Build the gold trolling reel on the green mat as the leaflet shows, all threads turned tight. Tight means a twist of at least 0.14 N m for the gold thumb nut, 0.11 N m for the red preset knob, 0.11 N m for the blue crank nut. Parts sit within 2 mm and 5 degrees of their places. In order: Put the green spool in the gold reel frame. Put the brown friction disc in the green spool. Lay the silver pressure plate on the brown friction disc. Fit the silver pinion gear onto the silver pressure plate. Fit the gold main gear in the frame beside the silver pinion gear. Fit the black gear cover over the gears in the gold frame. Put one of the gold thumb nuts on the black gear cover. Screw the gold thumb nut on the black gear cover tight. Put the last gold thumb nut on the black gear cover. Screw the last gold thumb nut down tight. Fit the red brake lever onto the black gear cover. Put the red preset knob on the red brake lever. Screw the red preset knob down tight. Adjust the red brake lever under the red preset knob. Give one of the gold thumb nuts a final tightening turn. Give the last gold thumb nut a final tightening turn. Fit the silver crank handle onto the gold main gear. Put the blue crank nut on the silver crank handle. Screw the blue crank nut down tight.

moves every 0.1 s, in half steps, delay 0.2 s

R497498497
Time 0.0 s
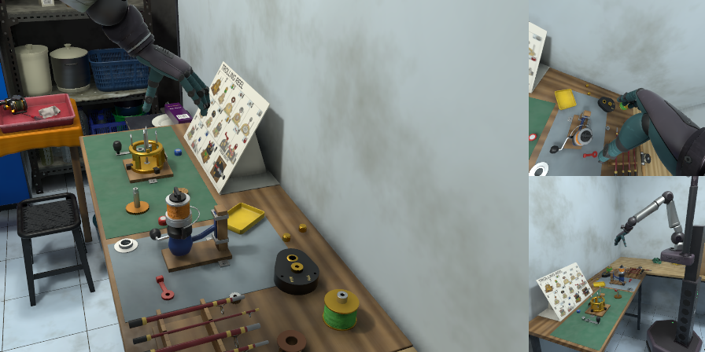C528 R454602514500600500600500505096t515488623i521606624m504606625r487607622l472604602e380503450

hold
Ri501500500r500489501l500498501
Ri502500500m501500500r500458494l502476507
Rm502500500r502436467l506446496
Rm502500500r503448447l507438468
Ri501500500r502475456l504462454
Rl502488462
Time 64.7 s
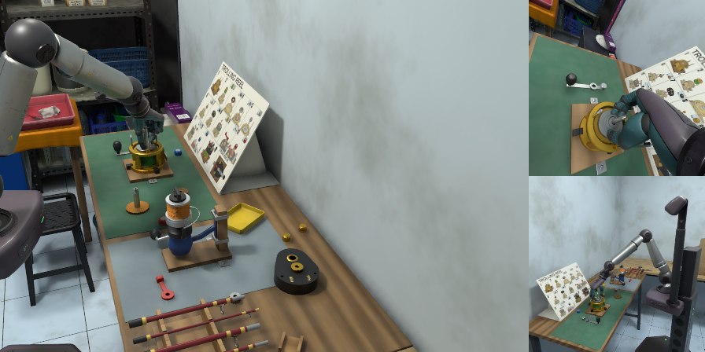C528 R412675623497600501524500597026t514525624i524567625m506566625r490543556l478541551e379575527

Rt500502500i500499500m500499500
Rt500498500i500502500m500502500
Rt500497500i500504500m500504500
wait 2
Rt501500500i500501500m500502500r500499502l500499502
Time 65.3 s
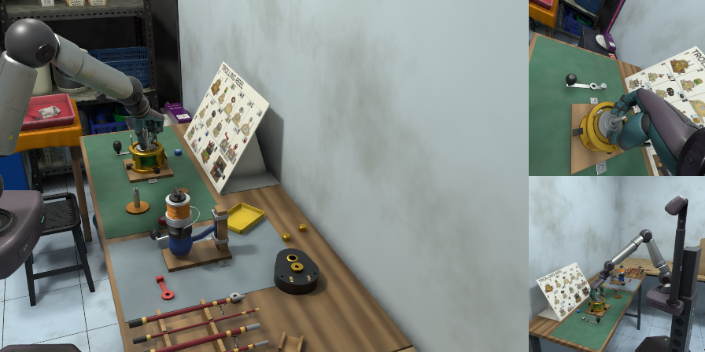C528 R412674623497600501524500597032t514522624i524570625m506569625r490543556l478541551e379575527

Ri500501500r500498506l500499503
Rr500499504
Rr500498504l501499505
Rr500499505
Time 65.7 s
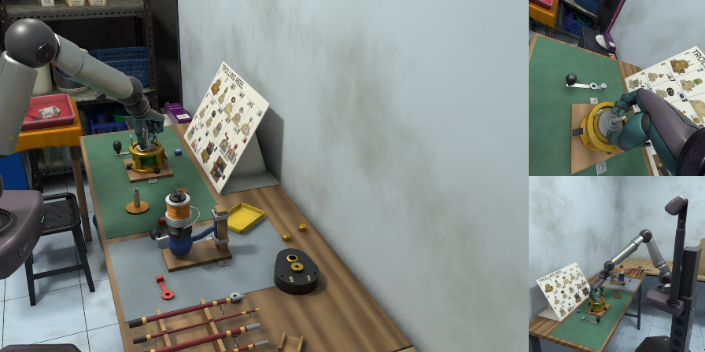C528 R412674623497600501524500597035t514522624i524571625m506571625r490541560l478540554e379575527

Rl500500503
Rr500501503l500500502
Rr500500502
R499490497
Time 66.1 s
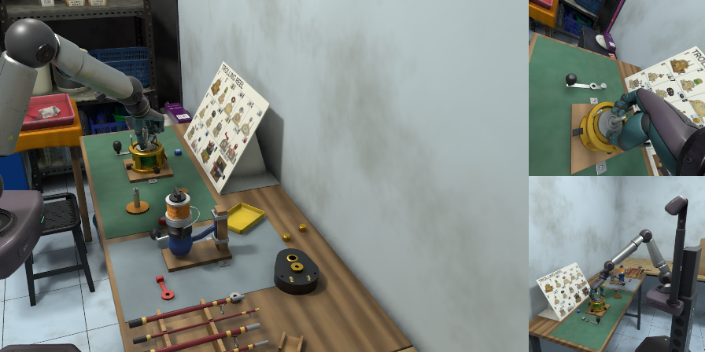C528 R412674623497600501524500597035t514522624i524572625m506571625r490540565l478540558e379575527

R499470497r500500501l501500501
R499440497
R500408492
R510388476t501502500i500499500m500499500
R526384443500502500500t501507499i499496499m500497499r500500499l500500499
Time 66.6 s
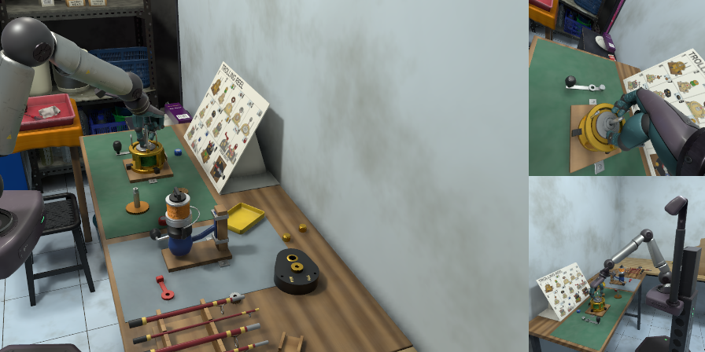C528 R412668623497600501524500597035t514522624i524572625m506571625r490540566l479540559e375572525

R546402407498504499500t501502500i500499500m500499500r500500499l500499500
R559434378498506499500t501508498i500496499m500496499r500500498l500500499
R568464362t500498501i500501501m500500501r500500501l500500501
R573484355500504500500r500500501
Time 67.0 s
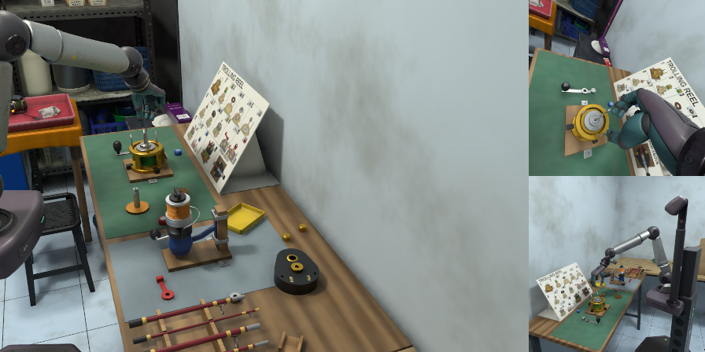C528 R417649612498600501525500597029t515526624i523569625m506570625r490540565l479539559e366568515

R573490353500506500500
R573490353500506500500m500501500
R571490353498506499500t500499500
R574490351498506499500
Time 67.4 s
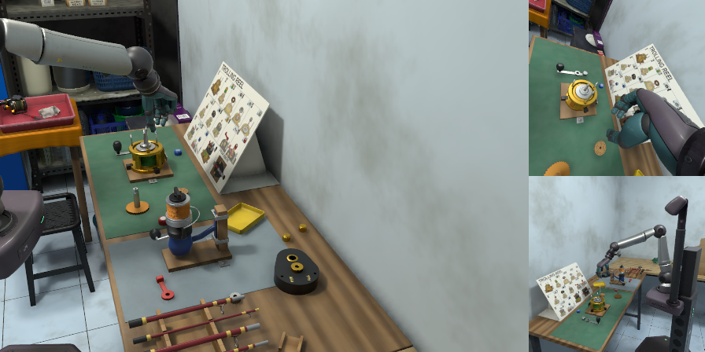C528 R430646587498600501529499596030t515525625i523570626m506569626r490540566l479539560e360566507

R574490351
R574488351500506500500
R571490353500506500500
R571490353498506499500
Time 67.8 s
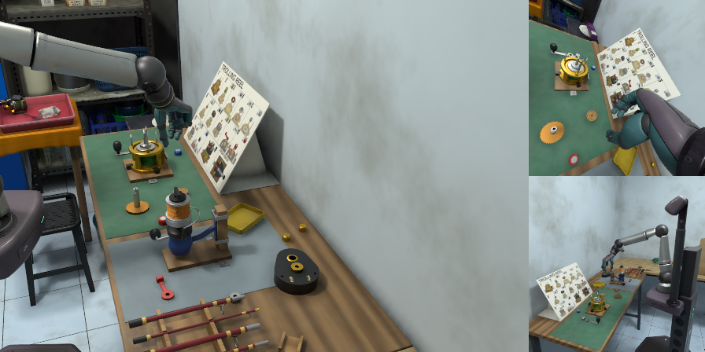C528 R444644561498600501532500595031t515524625i523570626m507570625r490540566l479539560e361567502

R571490353498504499500
R573490353498506499500
R573490353
R573490353499506497500
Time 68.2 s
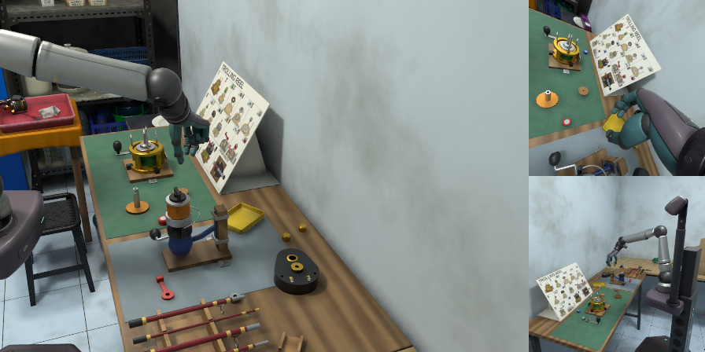C528 R457642535499600501535500594031t515524625i523570626m507570625r490540566l479539560e368570495

R571490353499506497500
R573490353499506497500
R573492355500506500500
R573500355500506500500
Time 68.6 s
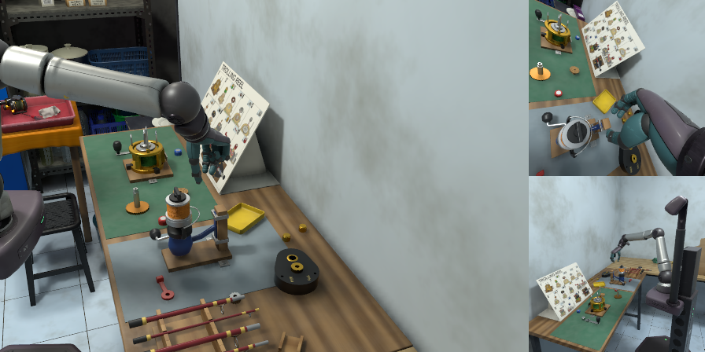C528 R471641509500600500538500592031t515524625i523570626m507570625r490540566l479539560e378577485

R565526365498506499500
R553570393498506499500
R535612429
R518642464499504497500
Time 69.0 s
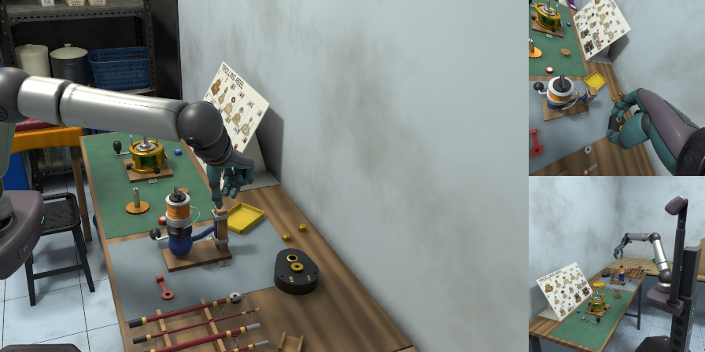C528 R484643483500600500541500591031t515524625i523570626m507570625r490540566l479539560e391590476

R504650487499504497500
R499640497
R497618501
R497590501e519526493
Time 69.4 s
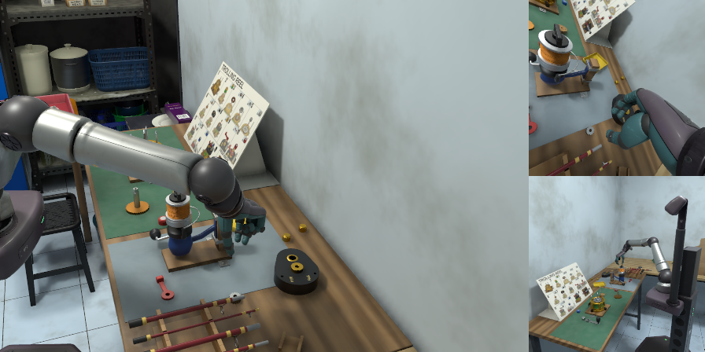C528 R487668477500600500544500590031t515524625i523570626m507570625r490540566l479539560e395597470

R497560501e513518498
R497530503
R497510501
hold
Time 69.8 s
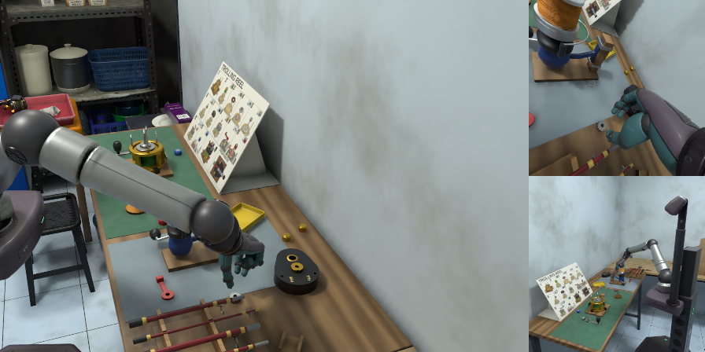C528 R487683477500600500544500590031t515524625i523570626m507570625r490540566l479539560e398601469

hold
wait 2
R497498503
hold
hold
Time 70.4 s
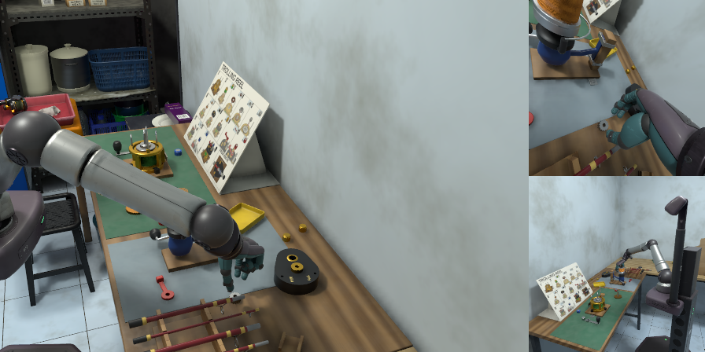C528 R487684477500600500544500590031t515524625i523570626m507570625r490540566l479539560e398601469

hold
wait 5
R498516499
R498534499
R498548499
